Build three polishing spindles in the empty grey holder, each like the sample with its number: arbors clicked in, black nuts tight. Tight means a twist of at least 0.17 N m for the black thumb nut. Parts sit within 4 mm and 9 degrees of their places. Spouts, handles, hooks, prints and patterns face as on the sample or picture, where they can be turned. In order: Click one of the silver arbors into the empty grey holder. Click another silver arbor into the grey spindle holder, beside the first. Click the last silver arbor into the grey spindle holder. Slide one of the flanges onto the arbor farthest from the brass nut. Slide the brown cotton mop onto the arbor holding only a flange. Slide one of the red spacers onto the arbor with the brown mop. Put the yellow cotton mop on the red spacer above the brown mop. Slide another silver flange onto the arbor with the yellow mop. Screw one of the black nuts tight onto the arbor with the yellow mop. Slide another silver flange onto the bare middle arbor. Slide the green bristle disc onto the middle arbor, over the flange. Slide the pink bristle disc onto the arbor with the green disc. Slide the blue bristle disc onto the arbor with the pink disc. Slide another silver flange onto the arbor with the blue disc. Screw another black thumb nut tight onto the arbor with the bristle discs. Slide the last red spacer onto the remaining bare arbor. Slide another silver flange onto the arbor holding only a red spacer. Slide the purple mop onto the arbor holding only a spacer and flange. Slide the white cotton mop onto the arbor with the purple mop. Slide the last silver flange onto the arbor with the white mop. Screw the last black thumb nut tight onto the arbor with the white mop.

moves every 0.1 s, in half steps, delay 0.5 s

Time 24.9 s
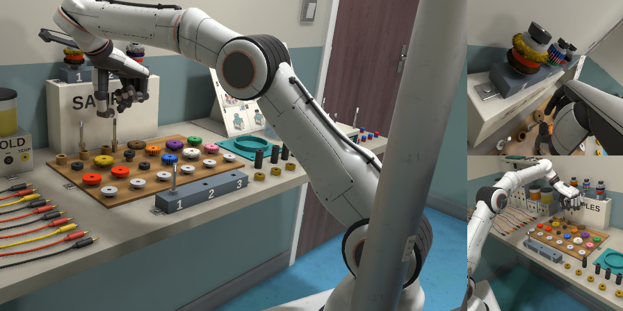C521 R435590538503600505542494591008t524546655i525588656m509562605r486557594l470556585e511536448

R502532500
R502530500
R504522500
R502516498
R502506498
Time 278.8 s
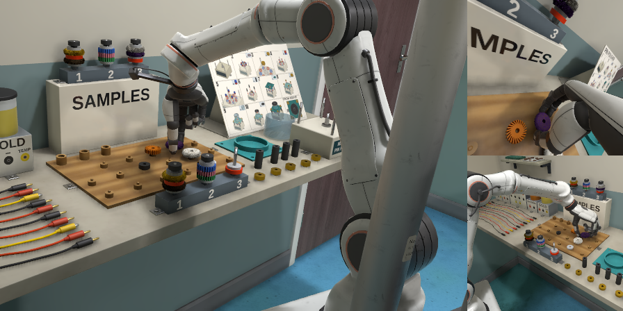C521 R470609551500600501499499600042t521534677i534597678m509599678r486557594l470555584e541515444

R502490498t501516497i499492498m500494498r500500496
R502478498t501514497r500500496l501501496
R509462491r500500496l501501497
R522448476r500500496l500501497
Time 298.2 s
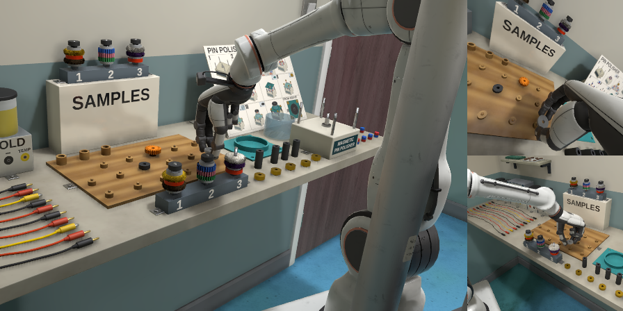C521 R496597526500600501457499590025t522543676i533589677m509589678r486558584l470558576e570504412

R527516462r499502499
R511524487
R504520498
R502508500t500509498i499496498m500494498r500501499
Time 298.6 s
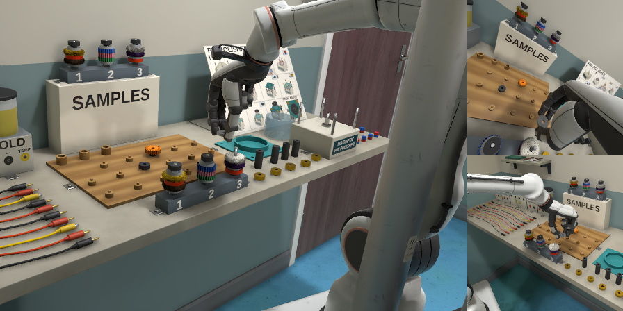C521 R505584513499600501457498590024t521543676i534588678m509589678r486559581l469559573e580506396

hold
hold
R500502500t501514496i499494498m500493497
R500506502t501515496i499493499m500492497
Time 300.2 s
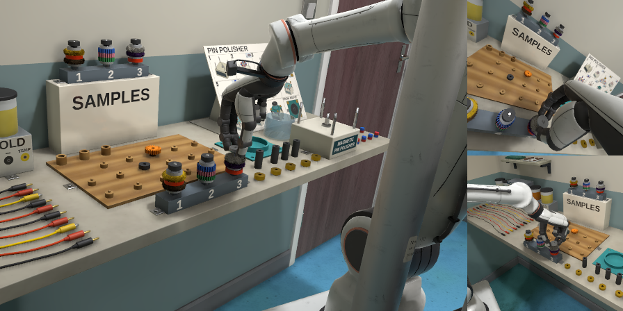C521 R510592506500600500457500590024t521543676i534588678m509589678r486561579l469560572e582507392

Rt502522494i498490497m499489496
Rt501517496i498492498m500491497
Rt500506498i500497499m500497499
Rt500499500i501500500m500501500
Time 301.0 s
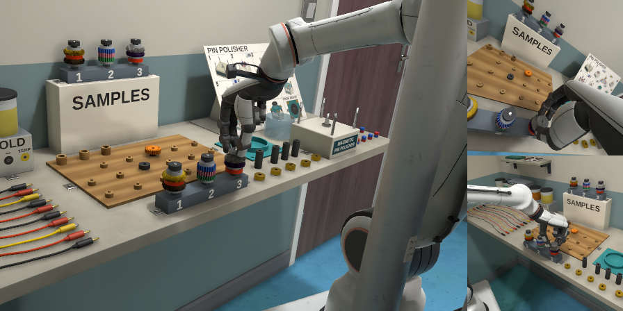C521 R510593506500600500457500590024t522543677i534588678m509589678r486561579l469560572e582507392

R467488507500508500500i500504500m500504500r500500501l500500501
R433502510500516500500t500499500i500503500r500499502l500499502
R408514514500520500500i500502500r500497508l501497507
R398518515500522500500r500498505l502495507
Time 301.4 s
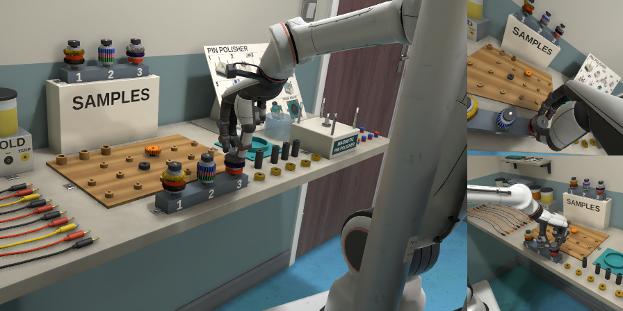C521 R510592506500600500457500590029t522541677i534590678m509591678r486561579l469560572e582508392

R398520515500524500500r500498509l501498507
R398518515502524502500r500499507
R398518515502522502500r500499506l500501504
R400518515502522502500
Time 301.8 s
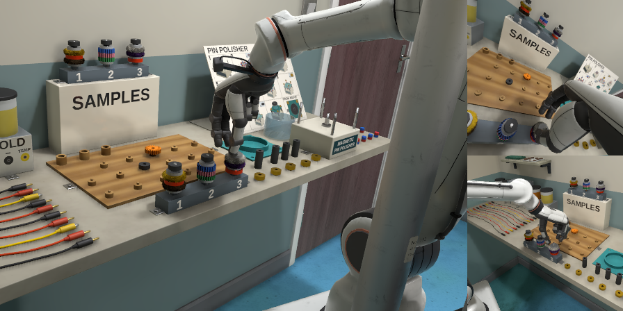C521 R500591508500600500465500594036t521537677i534594678m509595678r486561581l468559573e578505402

R406518514502522502500l501500502
R417516511500520502500r500500501l501499501
R447518507500512502500
R476520504
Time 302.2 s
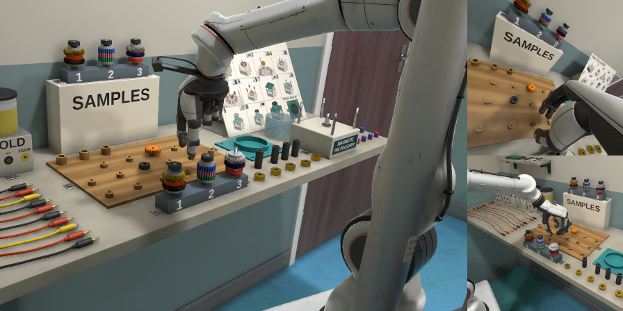C521 R477595512500600500482500598036t521538677i534595678m509595678r486558592l469556582e562505418

R496512502502500502500
hold
R504498498
R504498498500500500500
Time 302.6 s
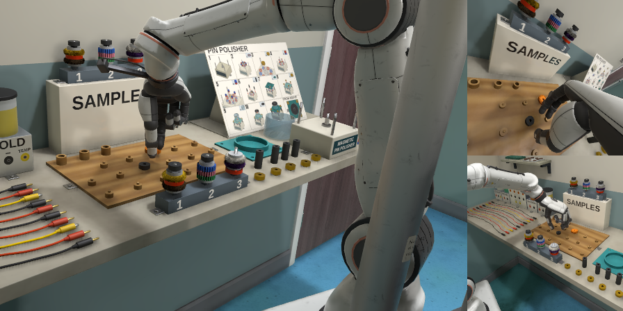C521 R457599515500600500498500600036t521538677i534595678m509595678r486557594l470556584e546509427

hold
hold
hold
hold
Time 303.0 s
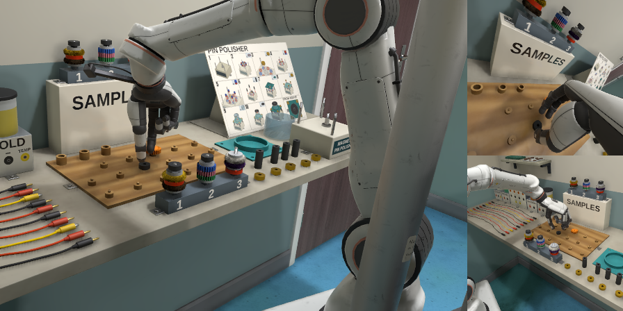C521 R456602515500600500499500600036t521538677i534595678m509595678r486557594l470555584e545509428

hold
R504496500
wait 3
R504508500t500501500
R504518500t500507498i499497499m500497499r500500498l500500499
R504526500t500502500i500498500m500498500r500499500l500500501
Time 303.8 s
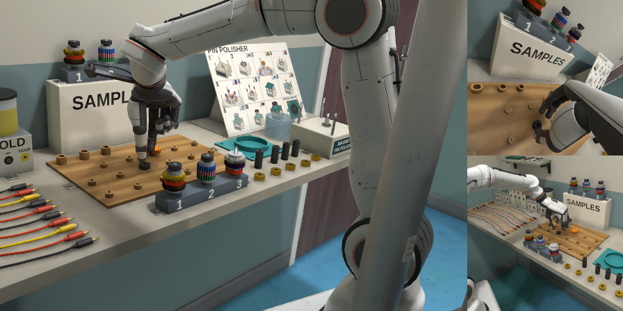C521 R456602515500600500499500600036t521538677i534595678m509595678r486557594l470555584e545509428

R502530500t500505499i499498500m500498499r500500499l501500500
R502526500t501511497i499495499m500495498r500501496l501501497
R504520498t500499500i500499500m500499500r500500501l501500500
R504508498t500501500i500499500m500499500r500500501l500500501
R502502500t500503500i500498500m500498500r500501497l500501497
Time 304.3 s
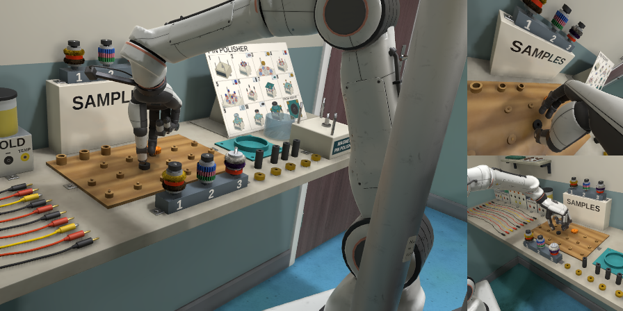C521 R456605515500600500499500600031t522542676i534594677m509594677r486557593l470555584e544510428

Rt500496501i500502501m500501501r500500501l500500501
Ri501503501
Ri501503501
Rt500502501i501496500m500496500
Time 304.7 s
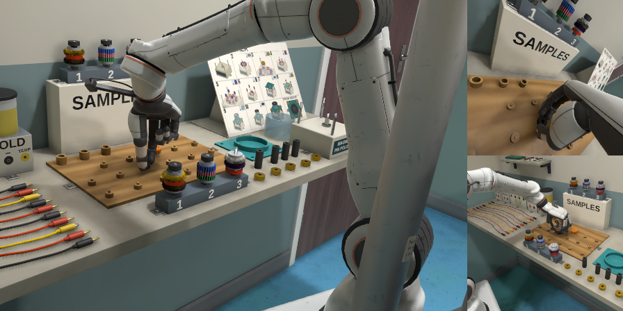C521 R456610515500600500499500600024t522546675i533591677m509591677r486557592l470555583e543510429

hold
Rt500505500i500495500m500495500
Rt500506500i499495500m500495500
Rt500506500i500495500m500495500
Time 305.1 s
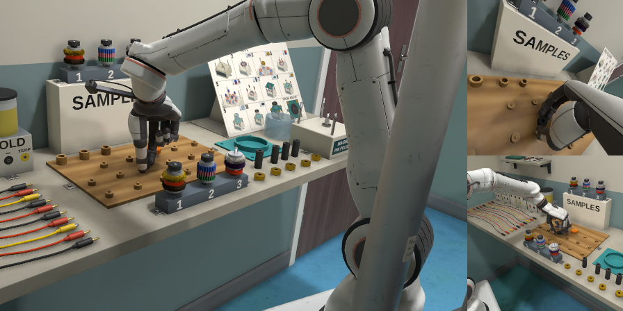C521 R456610515500600500499500600028t522542676i533591678m509592678r486557594l470555584e543510429

Rt500502500i500499500m500499500
Rt500507498i499498499m500498499r500500499l500500499
Rt501513496i499495498m500495497r500500496l501500496
Rt501517495i499493498m500493497
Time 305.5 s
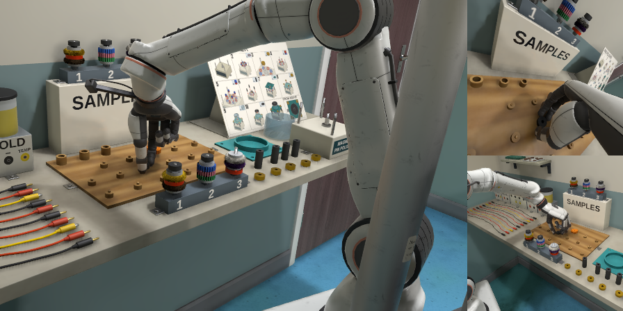C521 R456610515500600500499500600022t522544677i534587678m509587678r486557594l470555585e543510429

Ri499493498r500500496l501501496
R502494500t501516495i498492497m499492497r500500496l501501496
R504482500r500500496
R518468498500496500500i498492498r500501496l500501497
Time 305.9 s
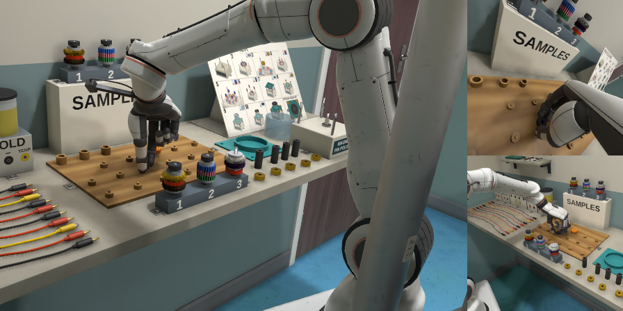C521 R456610515500600500499500600019t521545677i534585678m509586678r486557593l470555584e543510429

R541460494500492500500t502515496m500492497r499501496l500501497
R565458490500486502500
R582458485500482502500r499501496l500501497
R592458484500480500500
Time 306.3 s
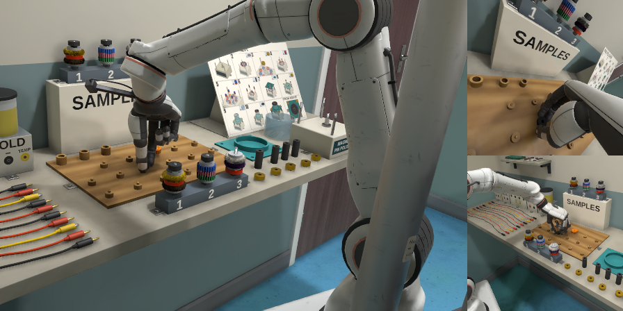C521 R456609515500600500499500600017t521547677i534585678m509586678r486557588l470556579e543510429

R592460484500480500500
R592462486498480500500t503516496r500502498l500501498
R592462486498480498500
R592462486498480498500
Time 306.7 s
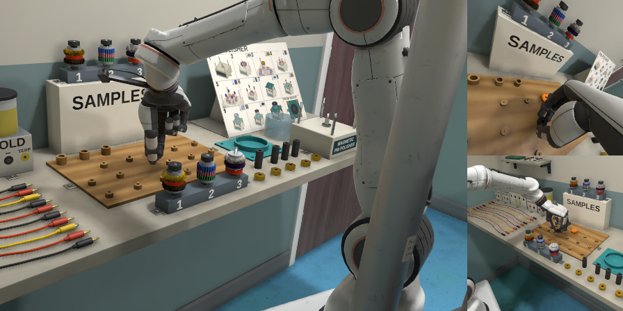C521 R466601514499600500491500600017t521547677i534585678m509586678r486557583l470557575e557506422

R592460486500480498500r499502499
R585464487500480500500
R577468489498482500500
R555484491498488498500
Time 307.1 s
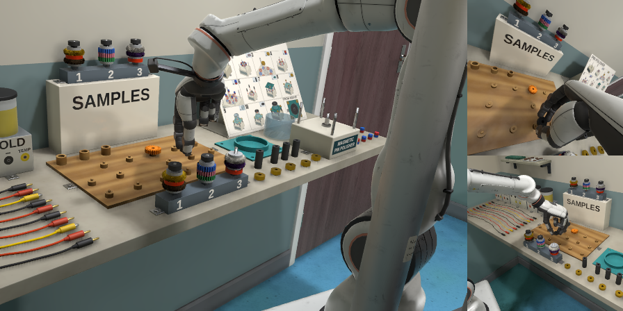C521 R486593510499600501475499597017t521547677i534585678m509585678r486559580l469559573e574505408

R526506496498494498500
R508516499
hold
hold
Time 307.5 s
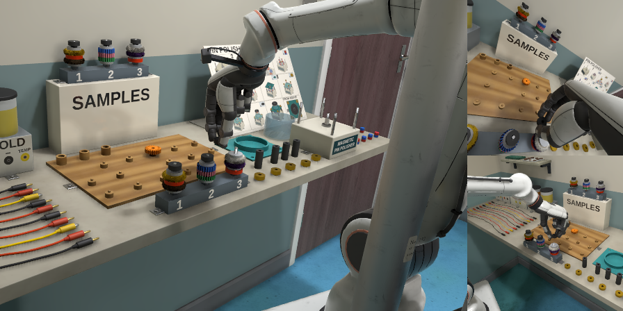C521 R505585507499600501461498592017t521547677i534585678m509585678r485561579l469559572e583508393

hold
hold
hold
hold
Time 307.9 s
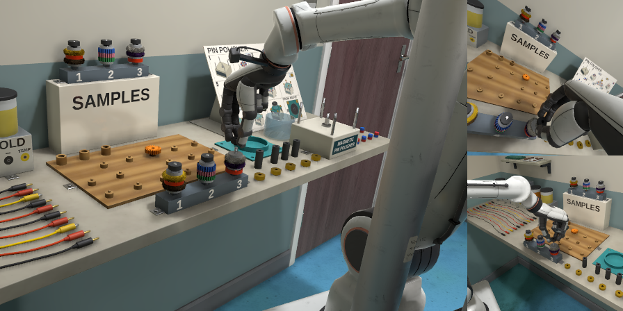C521 R510586506499600500457499590017t521547677i534585678m509585678r485561579l469559572e583508391

R500500502
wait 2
R502500500
hold
Rt502519494i498490496m500491496
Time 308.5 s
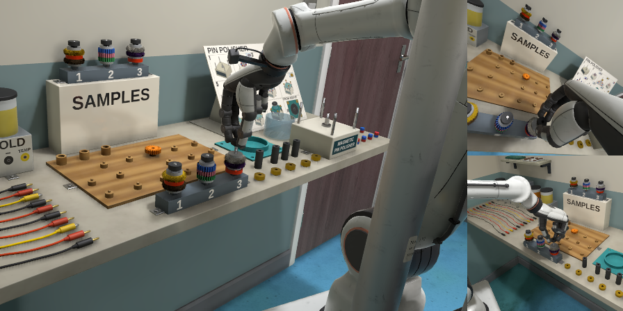C521 R510586506499600500457499590017t521547677i534585678m509585678r485561579l469559572e583508391

R502504500t503522493i498488496m500489496
R502506500
R502508500t503523492
R502506500m499489495
R502506500
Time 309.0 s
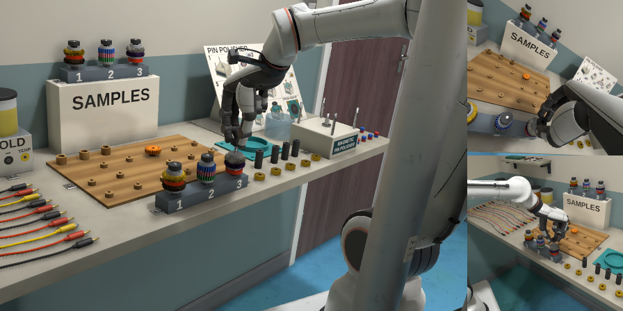C521 R510586506499600500457500590017t521547677i534584678m509585678r485561579l469559572e583508391

R502506500
R500508500
R500508500
R502508500
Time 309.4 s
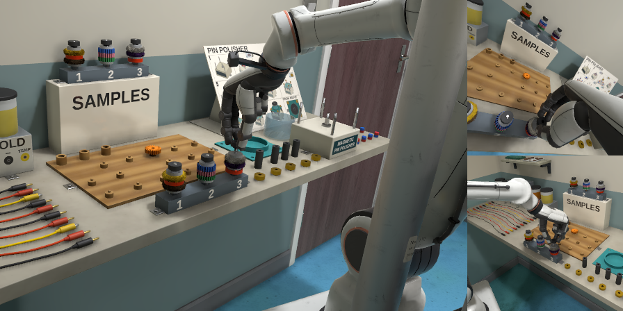C521 R510588506499600500457500590016t521547677i534584678m509585678r485561579l469559572e582508391

R502508500
hold
hold
R502500500
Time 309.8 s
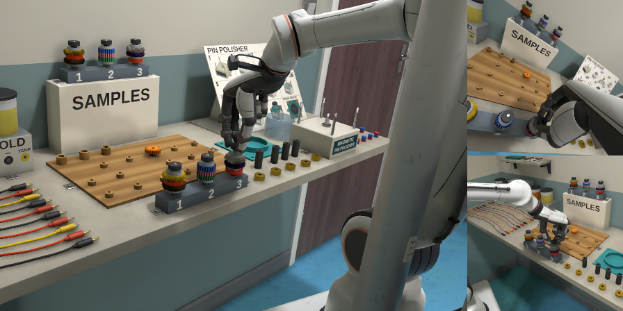C521 R510589506499600500457500590016t521547676i534584678m508585678r485561579l469559572e582508391

hold
hold
hold
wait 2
R502500500500520498500t503522493m500491496
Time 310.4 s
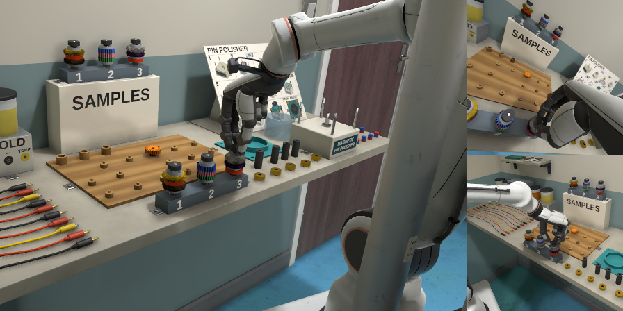C521 R510590506499600500457499590016t521547676i534584678m508584677r485561579l469559572e582508391

R502500500500538498500t503521494
R500500500500546500500
R500500500498554500500t503519494m500491497
R502500500500560498500
R502500500500562498500
R500500500500572498500
R500500500498590498500
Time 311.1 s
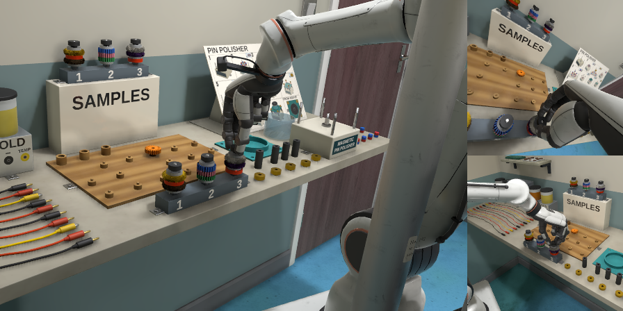C521 R510590506499600500479499598016t521547677i534584678m509585678r485561579l469559572e584508393

R500500500498604498500
R500500500498608498500
R502500500496610498500
R500500500496610498500
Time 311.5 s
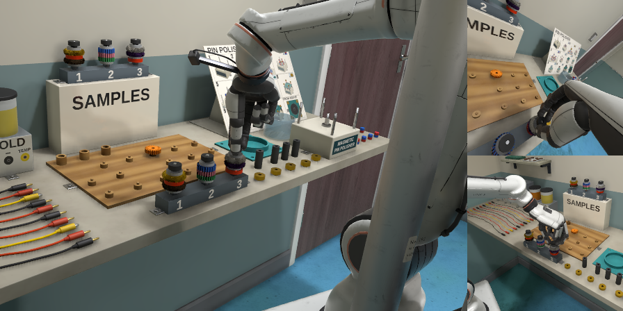C521 R510590506499600501527500596016t522547677i534584678m509584678r485561579l469559572e580506402

R500500500496608500500
R502500500496612500500
R502500500496610500500
R502500500498610502500t501520494i498490497m500493497
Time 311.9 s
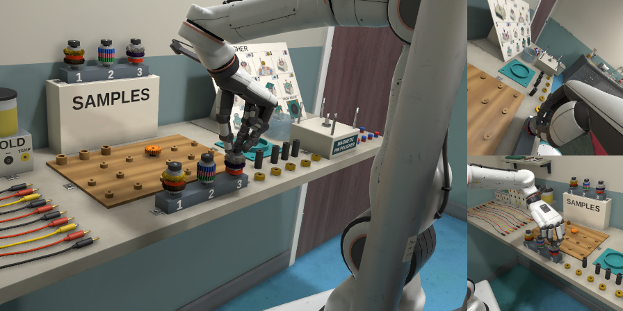C521 R510590506499600502589500546016t522546677i534584678m509584678r485561579l469559572e561505419

R502500500498608502500
R502500500498606504500
R502500500498602504500
R502498500498594504500
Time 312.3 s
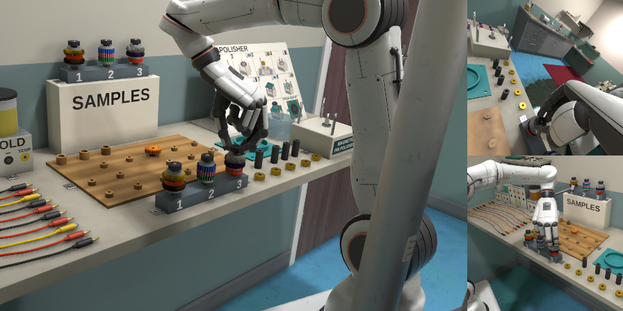C521 R510590506501600502594500465016t522546677i534584678m509584678r485561579l469559572e546511437

R502498500500584504500
R502498498499574506500
R502498498501566506500t504520494i498491496m499492496
R502498500502548504500
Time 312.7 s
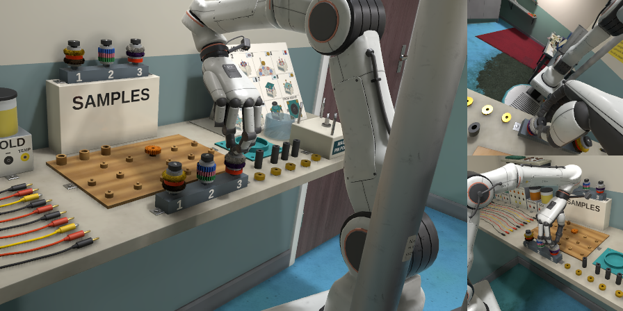C521 R510590506502600501540500408016t521546677i534583678m509584678r485561579l469559572e546515448

R500498500502528504500
R500498500502514504500
hold
hold
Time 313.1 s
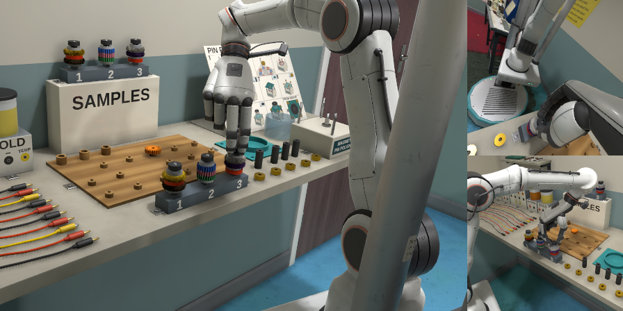C521 R510590506502600500483500401016t520546677i534583678m509584678r485561579l469559572e553513447

hold
hold
R500498498500494502500t502512497i498494498m500496498
R500498498500486502500t500502500i500499500m500499500
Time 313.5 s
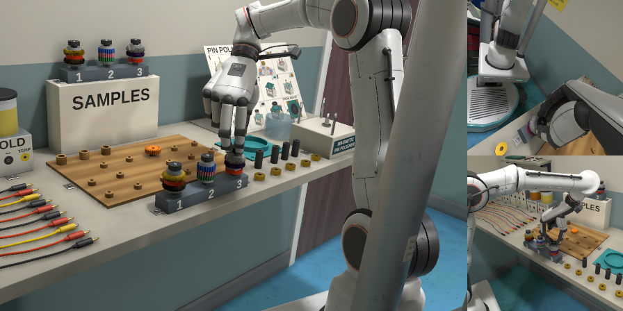C521 R510590506501600500469500405016t521546677i534584678m508584677r485561579l469559572e555512446

R500498498500480500500t500499500i500501500m500501500
R502498498500472500500t499499500i500501500m500502500
R502500498500458500500t499499500i500502500m500502500
R500500498500442500500t500498500i500502500m500503500
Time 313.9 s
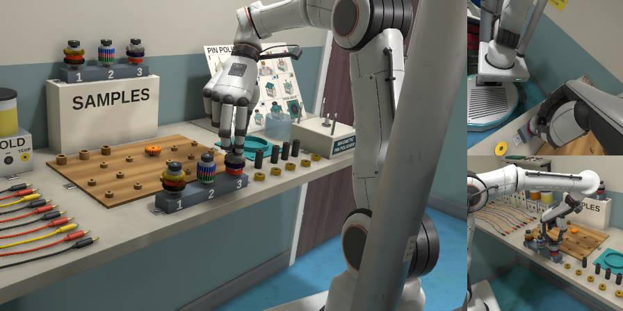C521 R510590506500600500471500404017t522546677i534584678m508584677r485561579l469559572e555512446

R500500498500426498500t500495499i500506500m500506500r500498503l501498503
R500500498500418498500r500498505l500498504
R500502498500410498500t500498499i499504500r501496507l501497508
R502500498500398498500r500498508l501499506
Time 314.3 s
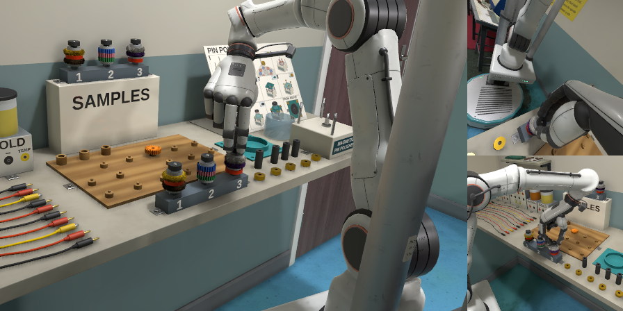C521 R510590506499600501493501400021t522544677i534586678m508586678r485561579l469559572e552513447

R502500498500392496500t500501500r500500506
R502500498500388496500r500500506l501500502
R504500498500390498500r500500503l501500502
R504498498502390498500r500500503l500500502
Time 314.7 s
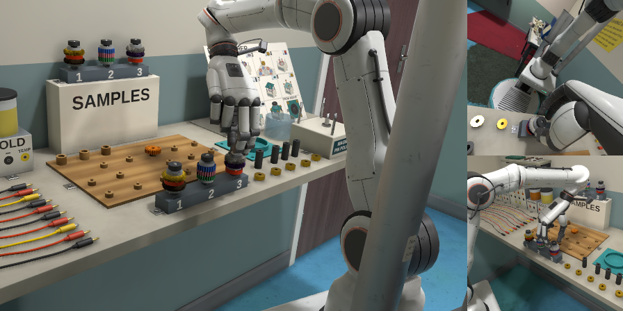C521 R510591506498600501550501414031t521539676i534592678m508592678r486558584l469557577e546514446

R502498498502390500500l500500503
R502498498502388500500
R504498500502390500500
R502498498502392500500
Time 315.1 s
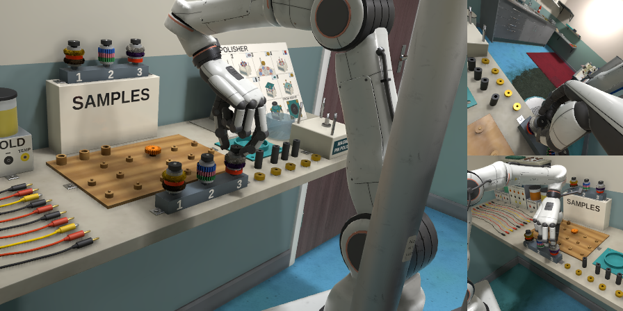C521 R510591506499600499598501479031t522540676i533592678m508592678r486557592l470556581e547510435

R502498498502394502500
R502498498502398502500
R504498500502404502500
R504498500502422504500
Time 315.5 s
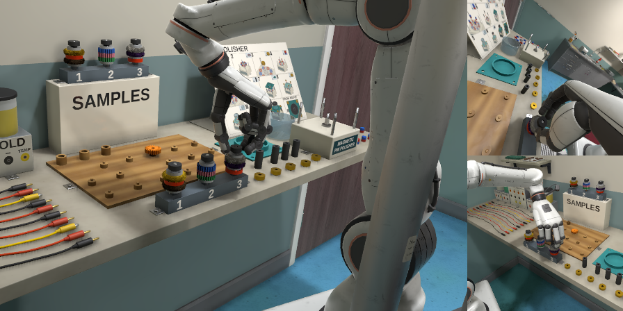C521 R510591506500600499582501558031t522540676i533592678m508592678r486557594l469556584e563505418

R502498500502440504500
R500498500502446504500
R502498500502448504500
R504498500502452504500
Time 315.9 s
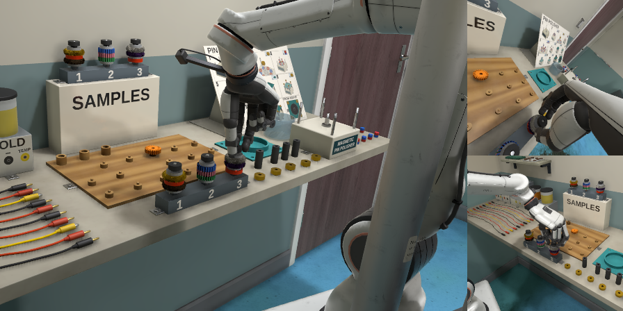C521 R510591506501600499517501599031t522540676i533592678m508592678r486557594l469556584e580506402

R502498500502456502500
R502498502502458502500
R502498502500458502500
R502500502500456502500
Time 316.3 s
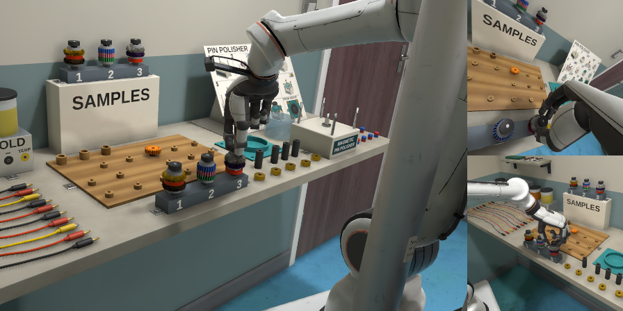C521 R510591506501600499474501596031t522540676i533592678m508592678r486557594l469556584e583507394

R502500502500456504500
R502500502500456504500
R502498502500454502500
R500498502500454502500
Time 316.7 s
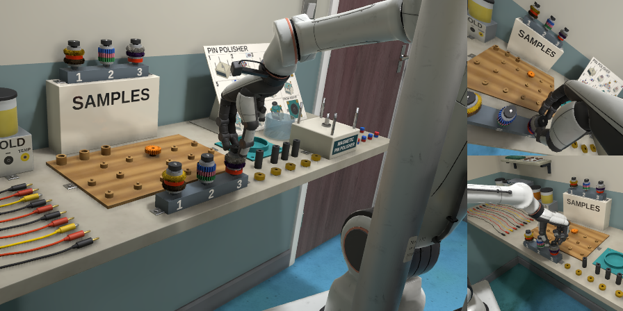C521 R510591506501600500444501583031t522540676i533592678m508592678r486557594l469556584e580507392

R500498502498450502500
R500500502498442502500
R502502502498434502500
R502502502498428500500
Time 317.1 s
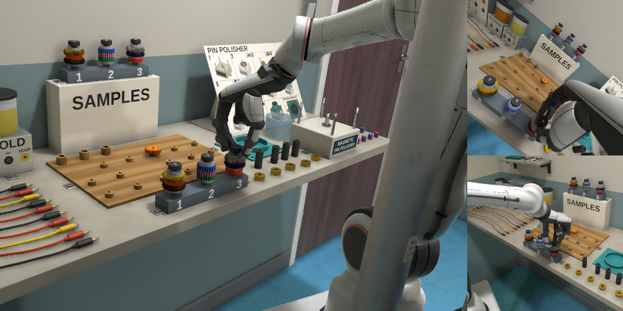C521 R510591506501600501419500559031t522540676i533592678m508592678r486557594l469556584e576506396

R500500500498422500500
R500500500498414500500
R502502502496406500500
R502502502496402498500
